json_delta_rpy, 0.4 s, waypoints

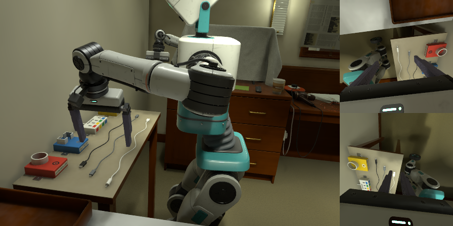R 308 -432 187, 1 31 -95, -100 3 0, 30. L 320 353 186, 0 -31 -95, 100 0 0, 128. Base. Camera 62 1032 527, 10 -94 -34, -99 -12 5

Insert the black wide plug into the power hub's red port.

{"right": {"position": {"x": 0.1, "y": 0.2, "z": 0.2}, "rotation": {"roll": 0.0, "pitch": 0.0, "yaw": 0.1}}, "left": {"position": {"x": 15.8, "y": -16.3, "z": -12.3}, "rotation": {"roll": 7.5, "pitch": -0.2, "yaw": -0.5}, "grip": 0.82}}
